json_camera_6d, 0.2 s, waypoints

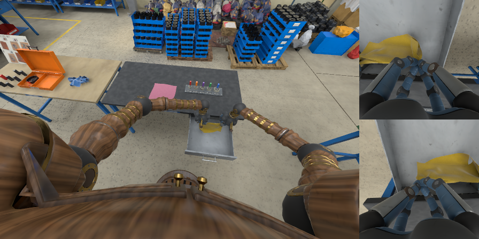R 392 38 1063, -4 39 92, -60 -74 30, 0, tips 0 -4 181, 12 2 180, 2 16 177, -12 3 180. L 188 14 1078, 7 40 91, -80 58 -19, 2, tips 0 8 182, 16 -2 180, 1 -13 180, -9 -3 180. Base. Camera 1744, 0 -50 -86
{"right": {"position": [0.392, 0.038, 1.063], "rotation": [-0.799, 0.541, -0.264, -0.600, -0.743, 0.296], "gripper": 0.000, "thumb": [0.000, -0.004, 0.181], "index": [0.012, 0.002, 0.180], "middle": [0.002, 0.016, 0.177], "ring": [-0.012, 0.003, 0.180]}, "left": {"position": [0.188, 0.014, 1.078], "rotation": [0.602, 0.711, -0.364, -0.795, 0.576, -0.191], "gripper": 0.002, "thumb": [0.000, 0.008, 0.182], "index": [0.016, -0.002, 0.180], "middle": [0.001, -0.013, 0.180], "ring": [-0.009, -0.003, 0.180]}, "base": [0.000, 0.000, 0.000]}

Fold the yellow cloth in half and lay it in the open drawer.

{"right": {"position": [0.377, 0.012, 1.024], "rotation": [-0.798, 0.556, -0.230, -0.601, -0.755, 0.261], "gripper": 0.000, "thumb": [0.000, 0.015, 0.171], "index": [-0.010, 0.000, 0.165], "middle": [0.000, 0.000, 0.167], "ring": [0.012, 0.000, 0.165]}, "left": {"position": [0.174, -0.012, 1.039], "rotation": [0.595, 0.733, -0.329, -0.800, 0.578, -0.158], "gripper": 0.001, "thumb": [0.000, -0.012, 0.170], "index": [-0.008, 0.000, 0.166], "middle": [0.000, 0.009, 0.165], "ring": [0.016, 0.000, 0.165]}, "base": [0.000, 0.000, 0.000]}
